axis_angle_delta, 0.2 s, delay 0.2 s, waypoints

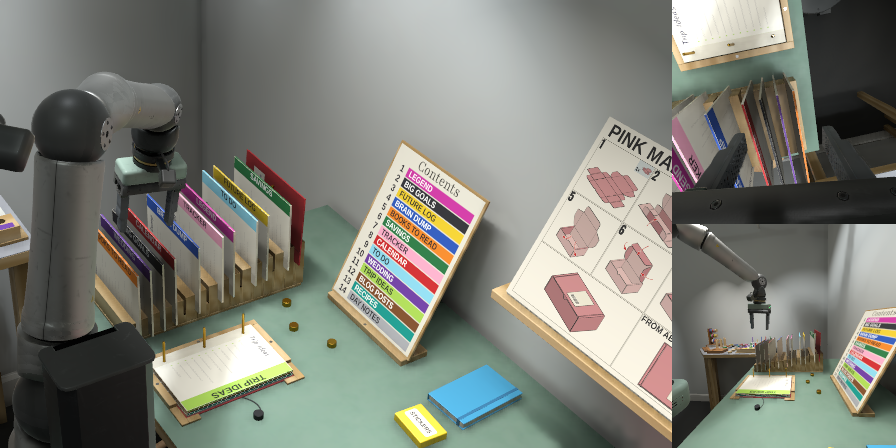R 377 -294 254, 9 9 -99, 9 99 9, 73. Camera -1069 356 1282, 68 -49 -54, -56 -83 6

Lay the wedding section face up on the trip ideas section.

position: 4.2 0.3 -1.1; rotation: -0.55 0.56 0.62 9.3
